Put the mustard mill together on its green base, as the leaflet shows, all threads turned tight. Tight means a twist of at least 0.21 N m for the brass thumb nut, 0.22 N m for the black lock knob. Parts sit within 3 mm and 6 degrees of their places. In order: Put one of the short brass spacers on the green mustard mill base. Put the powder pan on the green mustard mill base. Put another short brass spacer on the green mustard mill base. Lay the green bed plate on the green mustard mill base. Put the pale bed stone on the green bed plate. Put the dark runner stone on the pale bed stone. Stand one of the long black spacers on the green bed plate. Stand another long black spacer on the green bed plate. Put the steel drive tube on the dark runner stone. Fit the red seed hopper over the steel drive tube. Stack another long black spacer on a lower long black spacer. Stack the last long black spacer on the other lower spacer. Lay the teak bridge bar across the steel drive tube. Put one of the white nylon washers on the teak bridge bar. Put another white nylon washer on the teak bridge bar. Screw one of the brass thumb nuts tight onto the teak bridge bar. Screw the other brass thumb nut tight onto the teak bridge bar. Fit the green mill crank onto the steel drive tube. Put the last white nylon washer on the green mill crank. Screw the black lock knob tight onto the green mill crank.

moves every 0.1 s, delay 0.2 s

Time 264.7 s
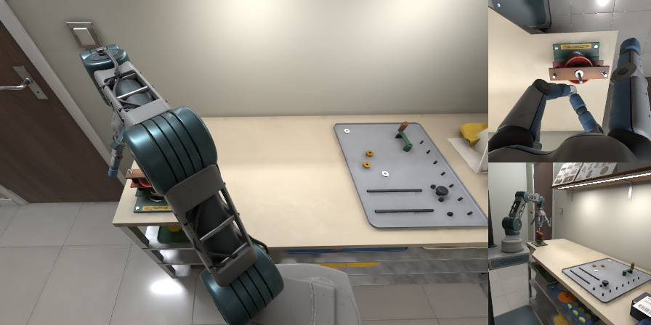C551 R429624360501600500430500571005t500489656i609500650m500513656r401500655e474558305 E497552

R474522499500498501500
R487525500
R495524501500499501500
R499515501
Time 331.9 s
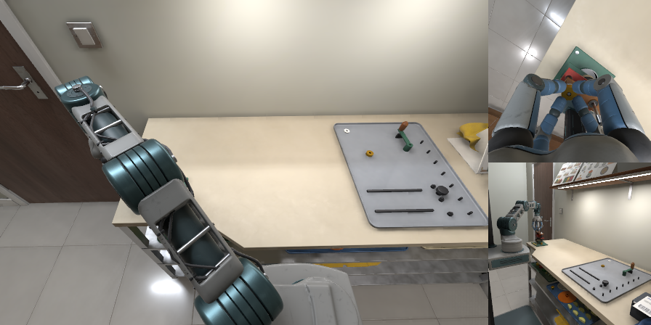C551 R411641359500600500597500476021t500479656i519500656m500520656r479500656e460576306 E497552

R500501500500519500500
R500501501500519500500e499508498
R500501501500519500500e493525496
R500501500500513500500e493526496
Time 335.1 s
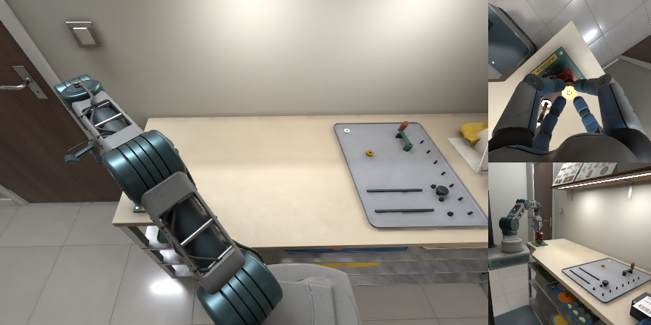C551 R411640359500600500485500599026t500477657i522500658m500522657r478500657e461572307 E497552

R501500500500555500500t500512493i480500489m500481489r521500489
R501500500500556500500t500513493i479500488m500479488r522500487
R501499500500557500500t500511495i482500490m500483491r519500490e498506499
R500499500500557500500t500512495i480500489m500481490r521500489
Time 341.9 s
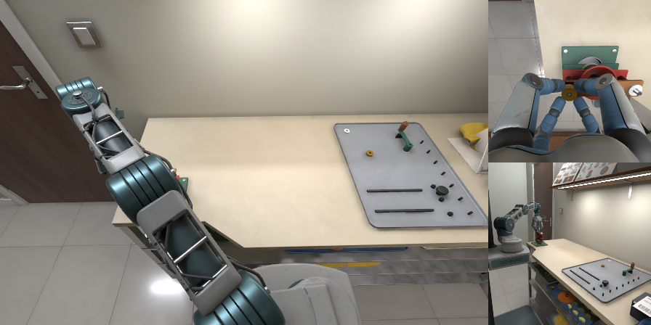C551 R411641359500600500572500431028t500477656i523500657m500523657r476500657e458584305 E497552

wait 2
Rt500495501i505500500m500506500r495500500
Rt500494501i506500500r494500500
hold
Rt500497501
Rm500501500
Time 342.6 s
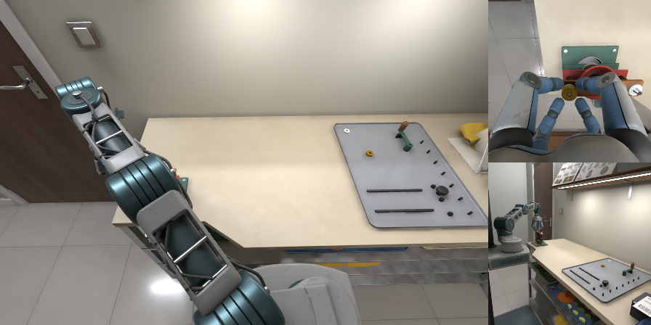C551 R411641359500600500572500430037t500472657i528500657m500528657r472500657e458584305 E497552

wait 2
R500489500t500502499i497500499m500497499r503500499
R502477500500499500500t500506498i492500497m500492497r508500497
R509470502500495500500t500502499i498500499m500498499r503500499
R517468504500490500500t500504499i494500498m500494498r506500498
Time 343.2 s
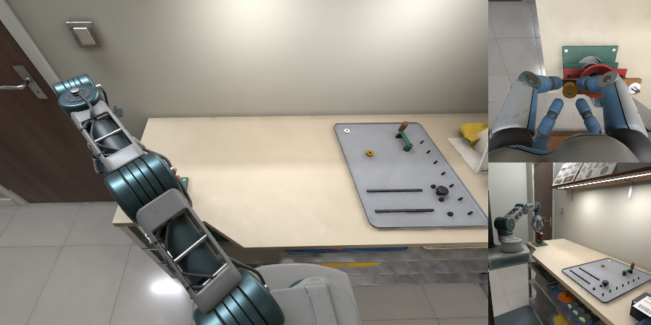C551 R411638359500600500572500431038t500471657i528500657m500528657r472500657e458583305 E497552

R530473507500486500500t500497501i504500502m500504502r496500502
R543480510500484500500r496500502
R554490512499482500500
R561497513499479500500
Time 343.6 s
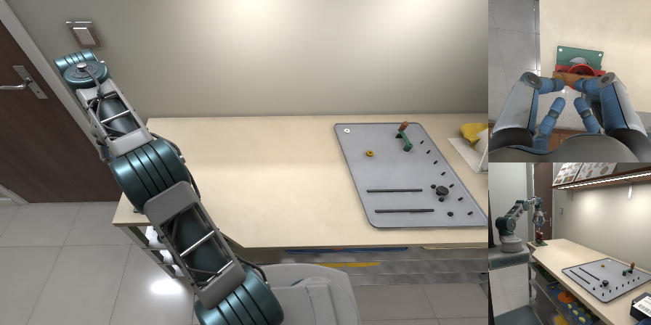C551 R420626361500600500582500443033t500473657i525500656m500525656r474500656e463575305 E497552

R564502514499477500500e525496492
R564504514500476500500e525500494
R562507513500475500500
R564508514500474500500e529482499
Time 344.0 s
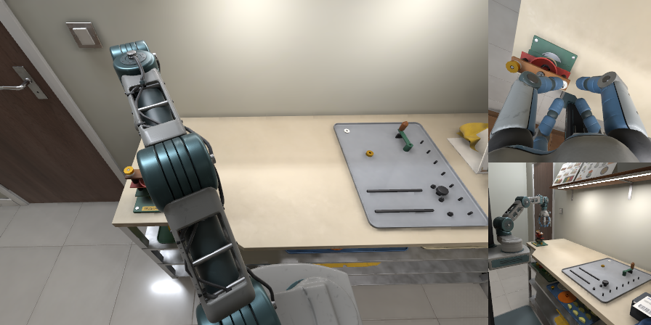C551 R446625367500600500596500472038t500471657i528500657m500528657r472500657e476568302 E497552

R564507515500473500500
R563506513500473499500
R563507514500473499500
R564508514500472499500
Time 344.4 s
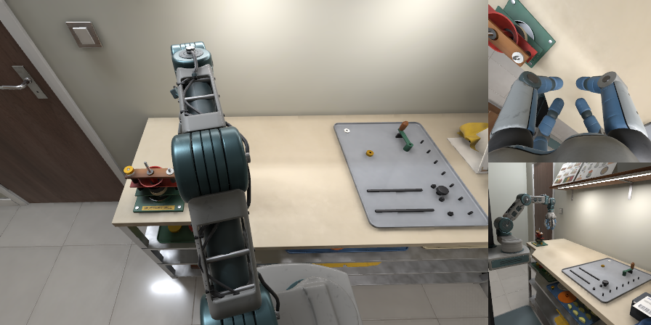C551 R474628373499600500599501512038t500471657i528500657m500528657r472500657e488563302 E497552

R563510514500471499500e521503513
R563511513499471499500e522508515
R562511514500471500500e524507517
R562512514500471500500e524506518
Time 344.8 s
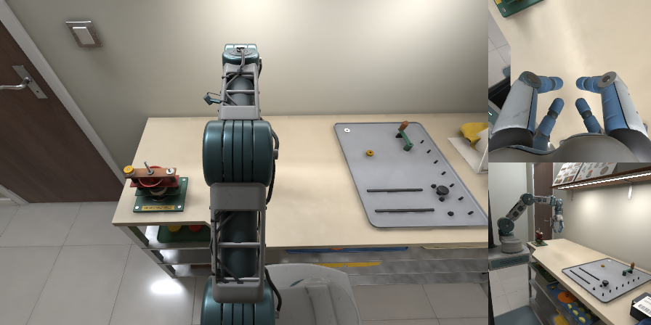C551 R501631379500600500586500551038t500471657i528500657m500528657r472500657e498562306 E497552

R562514514500471499500e524511521
R562513514500471499500e525512522
R562515513500471500500e528514523
R562516514500471500500e530516525
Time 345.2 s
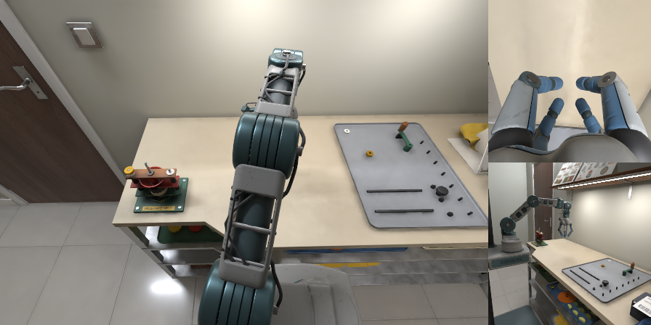C551 R528637385500600500556500583038t500471657i528500657m500528657r472500657e509567314 E497552

R561517514501471500500
R560518514501472500500
R561519514501472499500
R561519513500473499500
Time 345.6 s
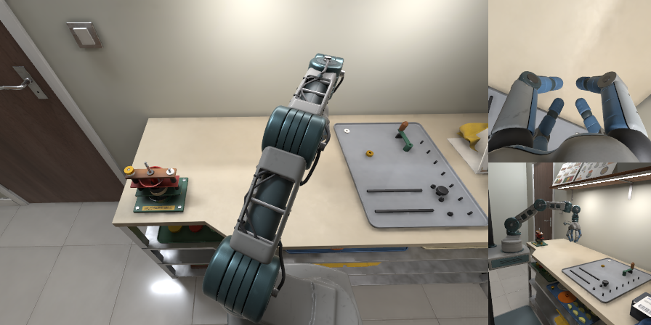C551 R555644391499600500516500599038t500471657i528500657m500528657r472500657e522573325 E497552

R560519513500474499500e537522527
R560519513501474500500e541524524
R560519514501475500500
R561519514501476499500
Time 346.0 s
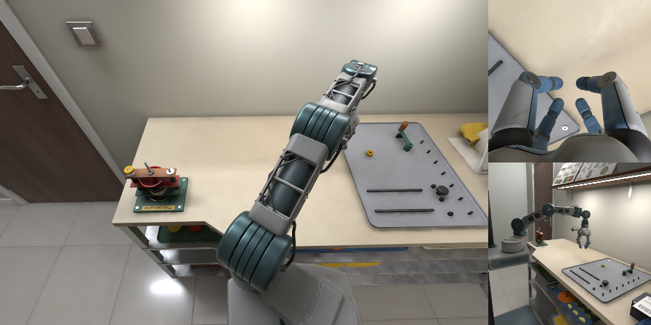C551 R581652397500600499477501597038t500471657i528500657m500528657r472500657e538580337 E497552

R561520514501477499500
R560519513501478500500
R555517512501481500500
R548516511501484499500e541522513
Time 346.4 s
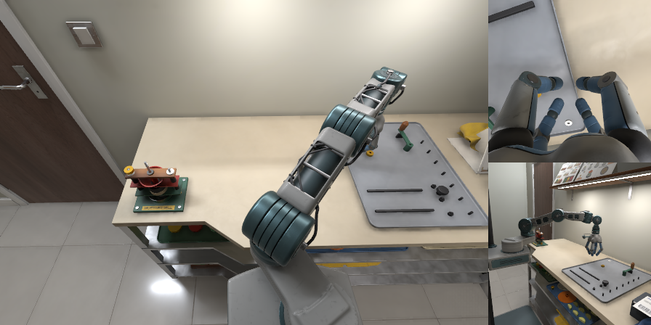C551 R607660403500600499444500583038t500471657i528500657m500528657r472500657e558590348 E497552

R534515509501489499500
R521515506501494499500
R509509503
R502503502501499500500
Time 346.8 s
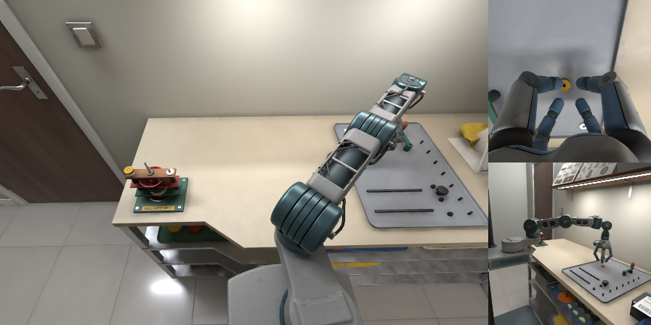C551 R625668407500600499428500570038t500471657i528500657m500528657r472500657e576599354 E497552

hold
R500500500
R499501500
R500506499
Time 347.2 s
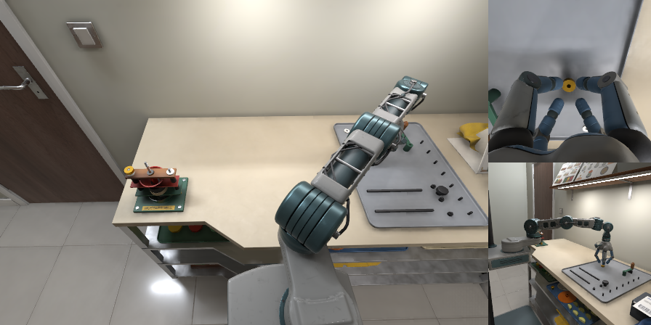C551 R627670407500600500427500569038t500471657i528500657m500528657r472500657e579601354 E497552

R502513498
R503515499
R501513500
R500508500
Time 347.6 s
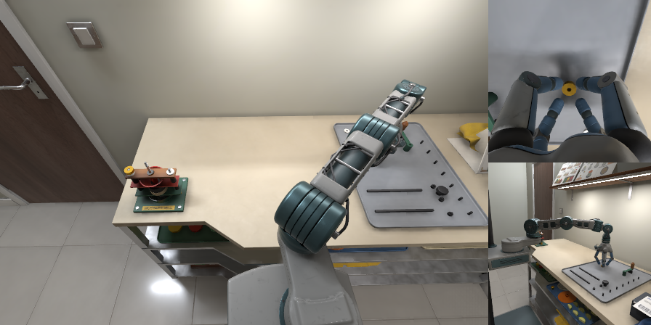C551 R627673407500600500427500569038t500471657i528500657m500528657r472500657e579602354 E497552

hold
hold
Rt500504500i495500500m500495500r505500500
hold
Rt500504500i495500500m500495500r505500500
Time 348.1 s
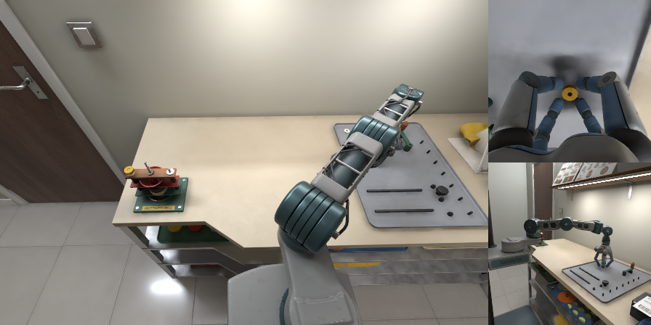C551 R628676407500600500427500569038t500471657i528500657m500528657r472500657e579604354 E497552

Rt500504500i495500500m500495500r505500500
Rt500504500m500496500
Rt500500499i498500499m500499499r502500499
Rt500502499i493500497m500494497r506500497
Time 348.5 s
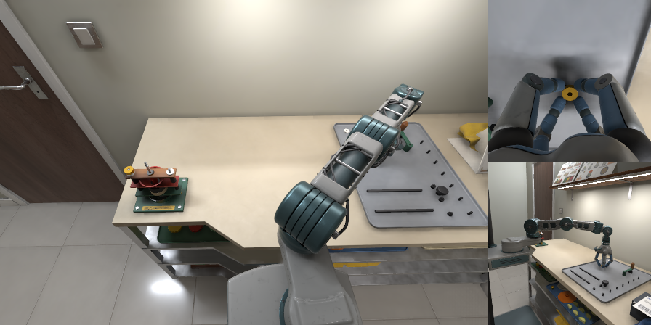C551 R628676407500600500427500569028t500476657i523500658m500523657r477500658e579603354 E497552

Rt500506497i489500494m500489494r511500494
Rt500507497i487500494m500488494r512500494
Rr512500494
hold
